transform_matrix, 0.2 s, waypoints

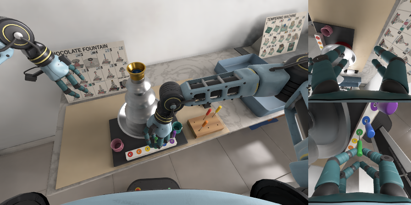R 288 -7 160, -24 24 -94, -72 -70 1, 7, tips 18 -12 130, 19 12 130, -19 6 130, -19 -5 130. L 483 280 279, 11 -23 -97, 91 42 0, 65, tips 18 40 131, 19 -41 131, -19 -40 131, -19 40 131. Base. Head -3 54. Camera 127 -2 638, 59 -3 -81, -5 -100 0
right matrix: 0.655 -0.716 -0.241 0.288 -0.675 -0.698 0.240 -0.007 -0.340 0.005 -0.940 0.160; gripper: 0.007; thumb: 0.018 -0.012 0.130; index: 0.019 0.012 0.130; middle: -0.019 0.006 0.130; ring: -0.019 -0.005 0.130
left matrix: -0.407 0.907 0.107 0.483 0.877 0.420 -0.234 0.280 -0.257 -0.001 -0.966 0.279; gripper: 0.065; thumb: 0.018 0.040 0.131; index: 0.019 -0.041 0.131; middle: -0.019 -0.040 0.131; ring: -0.019 0.040 0.131
base: 0.000 0.000 0.000
head: -0.047 0.941

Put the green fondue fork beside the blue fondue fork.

right matrix: 0.655 -0.717 -0.240 0.288 -0.675 -0.698 0.240 -0.007 -0.340 0.005 -0.941 0.154; gripper: 0.000; thumb: 0.018 -0.001 0.126; index: 0.019 -0.006 0.122; middle: -0.019 -0.010 0.121; ring: -0.019 0.010 0.121
left matrix: -0.407 0.907 0.105 0.483 0.877 0.420 -0.234 0.280 -0.256 -0.003 -0.967 0.279
head: -0.049 0.941
